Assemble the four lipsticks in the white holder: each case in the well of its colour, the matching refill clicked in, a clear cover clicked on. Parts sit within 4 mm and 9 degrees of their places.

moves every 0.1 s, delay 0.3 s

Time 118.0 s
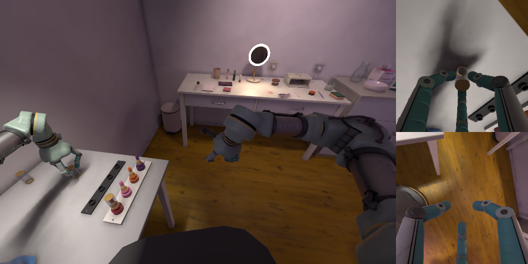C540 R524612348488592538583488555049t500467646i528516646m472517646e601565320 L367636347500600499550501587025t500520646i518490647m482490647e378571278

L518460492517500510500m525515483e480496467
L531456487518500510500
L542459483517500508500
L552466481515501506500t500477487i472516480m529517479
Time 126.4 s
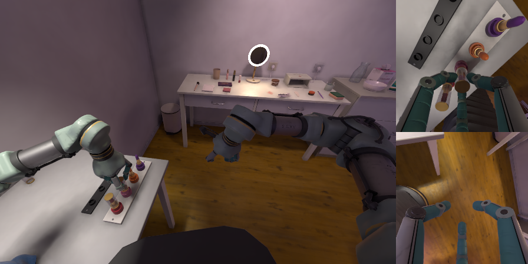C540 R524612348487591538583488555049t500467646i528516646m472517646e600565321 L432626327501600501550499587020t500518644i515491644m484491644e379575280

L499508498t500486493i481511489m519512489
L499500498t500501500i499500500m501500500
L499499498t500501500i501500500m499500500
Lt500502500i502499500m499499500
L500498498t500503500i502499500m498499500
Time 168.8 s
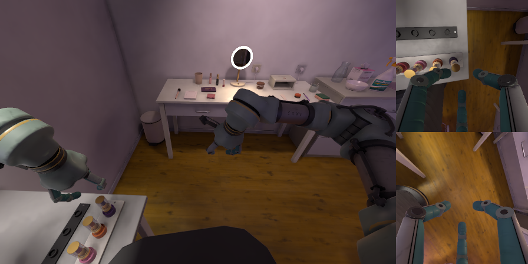C540 R524602348488592538583488555049t500467646i528516646m472517646e601558320 L424602308493597522458477588049t500533646i528484647m471483647e369565264

done
